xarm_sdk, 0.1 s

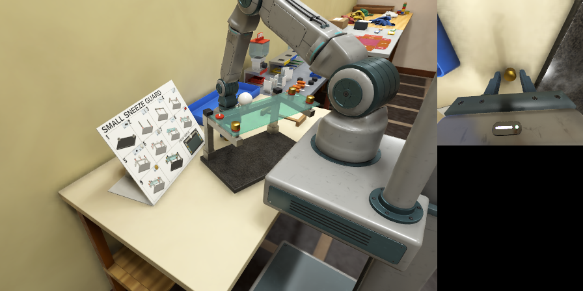R 539 -152 18, 1 0 -100, -100 1 -1, 42. Base. Camera -33 638 630, 51 -65 -56, -80 -61 -2
arm.set_servo_cartesian([538.6, -151.7, 18.0, -179.3, 0.0, -90.3])
arm.set_gripper_position(321)
base.move(0.0, 0.0, 0.0)

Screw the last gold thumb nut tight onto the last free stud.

arm.set_servo_cartesian([538.7, -151.6, 18.9, -179.7, -0.2, -90.3])
arm.set_gripper_position(57)
base.move(0.1, 0.0, 0.0)
